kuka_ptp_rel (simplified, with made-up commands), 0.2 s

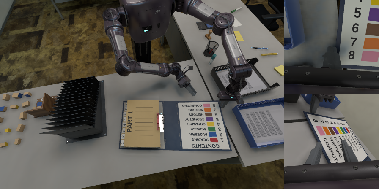R joints 77 8 -120 92 20 -68 50, 570 125 810, 91 27 -30, 41 -62 67, 44. L joints 89 24 -111 41 -60 14 -89, 704 272 765, 24 -9 -97, -38 -93 -1, 0. Torso joints 616. Base. Camera 852 -300 1616, -44 12 -89, 35 93 -5

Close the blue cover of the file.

L: PTP_REL {A1 1.62, A2 0.77, A3 0.43, A4 1.62, A5 -1.49, A6 -0.25, A7 0.34}
